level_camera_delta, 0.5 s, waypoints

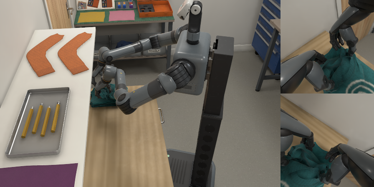R -288 1186 1547, 30 94 -15, -94 26 -22, 47, tips 17 15 123, 26 78 125, 6 79 125, -15 78 121. L -249 1186 1452, 28 95 17, 96 -27 -6, 47, tips 16 -15 124, 26 -79 125, 6 -78 124, -15 -79 121. Base. Camera 1273, -1 64 77, 100 2 0

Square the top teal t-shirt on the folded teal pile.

R490502496499502507500t500500500i500500500m500499500r500500500 L489502499499498507499t500500500i500499500m500500501r500500500
